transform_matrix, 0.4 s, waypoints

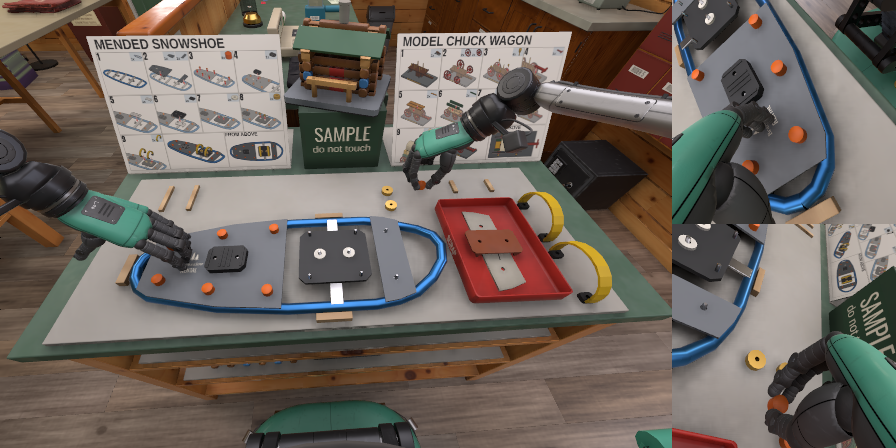R 558 -222 893, 0 -1 -100, 24 97 -1, 10, tips 16 33 124, 24 58 126, 7 60 125, -10 40 61, -21 40 55. L 397 324 881, 0 27 -96, 0 96 27, 96, tips 15 29 114, 21 -122 114, 4 -123 115, -13 -123 111, -29 -119 90. Base. Head -3 43. Camera 141 -5 1278, 63 -4 -78, -6 -100 1
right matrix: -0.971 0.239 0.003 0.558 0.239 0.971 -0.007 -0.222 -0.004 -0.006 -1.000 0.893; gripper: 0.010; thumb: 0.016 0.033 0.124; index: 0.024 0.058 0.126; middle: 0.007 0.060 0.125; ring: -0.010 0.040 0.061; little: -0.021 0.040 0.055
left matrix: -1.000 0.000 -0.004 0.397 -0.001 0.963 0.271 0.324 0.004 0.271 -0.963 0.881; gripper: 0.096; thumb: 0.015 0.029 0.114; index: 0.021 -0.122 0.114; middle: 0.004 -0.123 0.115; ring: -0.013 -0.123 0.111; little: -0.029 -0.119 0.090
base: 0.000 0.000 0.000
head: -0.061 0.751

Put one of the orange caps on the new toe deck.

right matrix: -0.985 0.171 -0.002 0.493 0.171 0.985 -0.008 -0.159 0.001 -0.008 -1.000 0.919; gripper: 0.000; thumb: 0.016 0.044 0.121; index: 0.023 0.053 0.124; middle: 0.006 0.054 0.123; ring: -0.010 0.041 0.058; little: -0.021 0.041 0.052
left matrix: -1.000 0.000 -0.001 0.397 0.000 0.963 0.270 0.323 0.001 0.270 -0.963 0.871; index: 0.021 -0.123 0.113; middle: 0.004 -0.122 0.115; little: -0.028 -0.119 0.090
